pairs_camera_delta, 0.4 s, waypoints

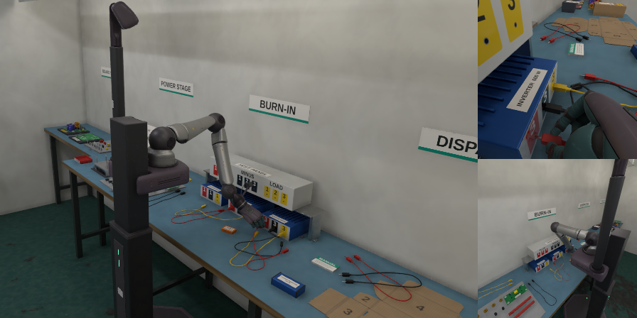R 111 325 1855, 38 72 58, 62 27 -74, 1, tips 14 35 124, 16 57 125, 7 45 63, -10 43 56, -22 42 51. Base. Camera 887, 5 -95 -29

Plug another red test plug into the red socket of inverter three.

position x=+4 y=-1 z=+4 rotation rx=+0.1 ry=-0.1 rz=-0.1 grip=-1 thumb thumb_x=+3 thumb_y=+16 thumb_z=-6 index index_x=+3 index_y=-16 index_z=-6 middle middle_x=+0 middle_y=+0 middle_z=+0 ring ring_x=+0 ring_y=+0 ring_z=+0 little little_x=+0 little_y=+0 little_z=+0 | base forward=+0 left=+0 turn_left=+0.0
